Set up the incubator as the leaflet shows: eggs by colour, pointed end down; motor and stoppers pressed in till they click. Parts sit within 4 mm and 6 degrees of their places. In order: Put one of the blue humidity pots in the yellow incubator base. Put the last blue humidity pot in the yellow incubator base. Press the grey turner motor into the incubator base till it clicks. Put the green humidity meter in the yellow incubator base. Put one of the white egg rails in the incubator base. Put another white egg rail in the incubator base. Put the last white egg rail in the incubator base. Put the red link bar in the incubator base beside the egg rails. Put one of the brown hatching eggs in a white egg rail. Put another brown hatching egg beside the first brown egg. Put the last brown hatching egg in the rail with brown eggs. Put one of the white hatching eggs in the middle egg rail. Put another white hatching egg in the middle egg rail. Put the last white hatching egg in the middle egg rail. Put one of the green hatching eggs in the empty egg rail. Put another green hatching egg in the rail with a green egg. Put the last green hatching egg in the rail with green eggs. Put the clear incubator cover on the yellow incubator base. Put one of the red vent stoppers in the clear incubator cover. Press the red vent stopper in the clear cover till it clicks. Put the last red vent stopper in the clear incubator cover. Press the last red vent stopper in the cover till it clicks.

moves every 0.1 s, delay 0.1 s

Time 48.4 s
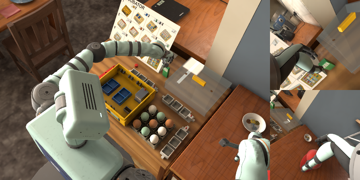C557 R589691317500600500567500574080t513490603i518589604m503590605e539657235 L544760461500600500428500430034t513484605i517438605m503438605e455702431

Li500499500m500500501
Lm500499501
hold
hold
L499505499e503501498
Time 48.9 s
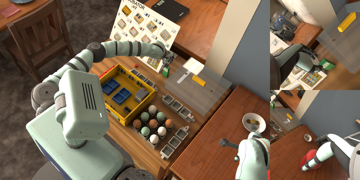C557 R589691317500600500567500574080t513490603i518589604m503590605e539657235 L544760461500600500428500430031t513482605i517439605m503439606e455702431

L499513500e505505496
L499518501
L499521500
L499523499
L498520500
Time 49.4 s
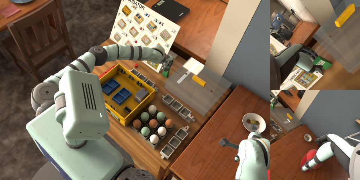C557 R589691317500600500567500574080t513490603i518589604m503590605e539657235 L545769461500600500428500430031t513483605i517439605m503439606e457706429

L498516499
L498510500501499499500
L498504500
hold
hold
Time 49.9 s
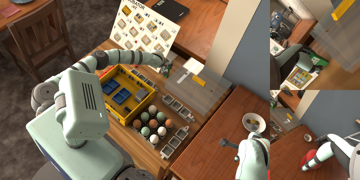C557 R589691317500600500567500574080t513490603i518589604m503590605e539657235 L545776462500600500429501430031t513483605i517439605m503439606e458711427

Lt500496500i500502500m500503500
Lt500494500i500504500m500506500
Lt500494500i500504500
Lt500495500i500504500m500506500
Lt500496500i500504500m500506500
Lt500496500i500504500m500506500
Lt500495500i500504500m500506500
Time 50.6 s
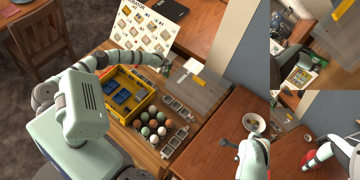C557 R589691317500600500567500574080t513490603i518589604m503590605e539657235 L545776462500600500429501430018t513475605i517444605m503446606e458711427

Lt500499500i500504500m500501499
Li501505500
L498499499t500495499i500501500m500503499
Lt500488497i500504499m500506499
Lt501482494i499507497m500507498
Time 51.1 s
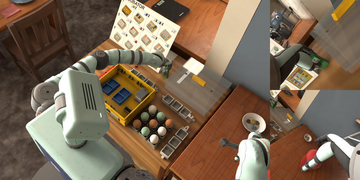C557 R589691317500600500567500574080t513490603i518589604m503590605e539657235 L545776461501600500429501430014t513475605i518448606m503449605e458711427

L499497500t502481493i500509496m501508497
L499490500i500510496
L498480499499500500500t501483494m501509497
L496467497498500501500
L493456495497500501500
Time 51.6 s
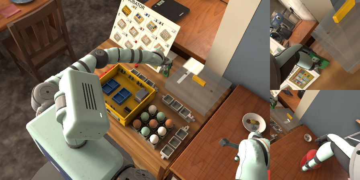C557 R589691317500600500567500574080t513490603i518589604m503590605e539657235 L545770461500600499429500430011t514472605i518448605m504450606e457707429

L487455487497500501500e483471513
L480458479497499501500e478469514
L473467472496499501500
L468476466496499501500
L465487463496499502500
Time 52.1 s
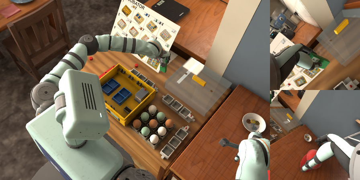C557 R589691317500600500567500574080t513490603i518589604m503590605e539657235 L537751452499600495430496429011t514472605i518448605m504450607e446694436

L465493462495500502500
L465497461495500502500
L464499461495499502500
L464499461496499502500
L465499460496500502500e483488502
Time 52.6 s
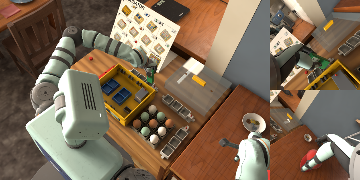C557 R589691317500600500567500574080t513490603i518589604m503590605e539657235 L518748432498599488431490429011t514472605i518448605m504450607e431688440

L465501461495500502500
L465503461495499502500
L466508462496499502500
L468514465496499502500
L475520473
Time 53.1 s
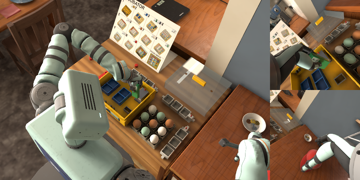C557 R589691317500600500567500574080t513490603i518589604m503590605e539657235 L499750410496598482432484429011t514472605i518448605m504450607e424684441

L483524482497500501500
L491521491
L496515497498500501500
L498507499
L498501499
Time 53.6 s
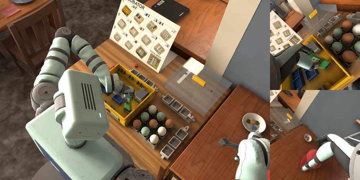C557 R589691317500600500567500574080t513490603i518589604m503590605e539657235 L491761402494597477433479429011t514472605i518448605m504450607e424691442

hold
Lt501483494m500509495
hold
hold
L500500499503505499500
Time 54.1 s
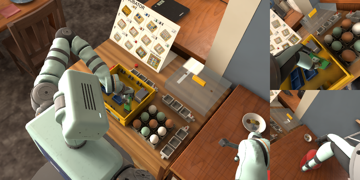C557 R589691317500600500567500574080t513490603i518589604m503590605e539657235 L491761402494597477433479429011t514472605i518448605m504450606e423691442

L500502499506510499500
L499505499505508500500
L499506499
L499505500
L499503500
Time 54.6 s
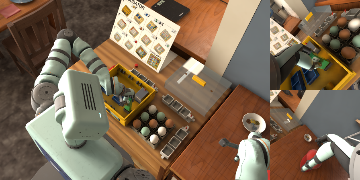C557 R589691317500600500567500574080t513490603i518589604m503590605e539657235 L491764402492598484426484435011t514472605i518448605m503450606e425694442

L499500501
L498499502
L498499502
L499499502
L499499502502500499500
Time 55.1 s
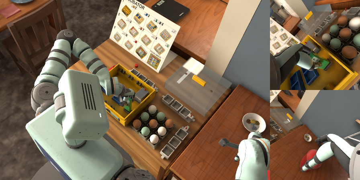C557 R589691317500600500567500574080t513490603i518589604m503590605e539657235 L491765402493598484426483435011t514472605i518448605m503450606e424694442

L498500500503500499500
L498501497506500499500
L498502495509500498500
L498503494510500498500
L498505493510500498500
